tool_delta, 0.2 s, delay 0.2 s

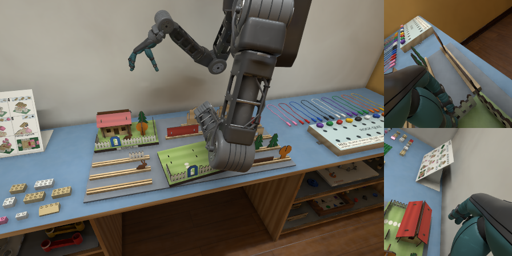R -220 348 991, 0 100 0, -100 0 9, 96, tips 15 -12 123, 21 106 124, 4 106 125, -13 107 122. L 161 645 756, 0 100 -8, -99 -1 -16, 2, tips 16 -38 125, 21 -57 126, 3 -53 123, -10 -40 67. Base. Camera 705, 0 57 82, 100 0 0

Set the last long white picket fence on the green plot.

R500500500 L500510470499500496519t499510499i502493500m501489501r500500500 B500500500
